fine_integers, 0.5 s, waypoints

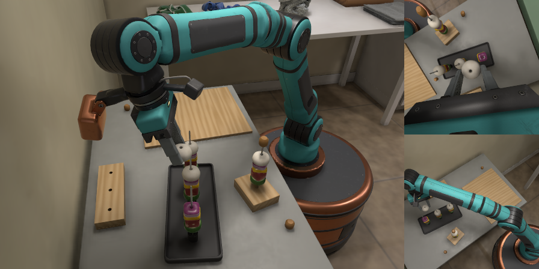R 491 685 249, -31 -2 -95, -6 100 0, 41. Camera 397 1142 660, 8 -78 -63, -100 -9 0
49081,68540,24875,796,-28292,173,4127

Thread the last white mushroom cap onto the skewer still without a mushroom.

49445,72636,22067,785,-28241,123,3602
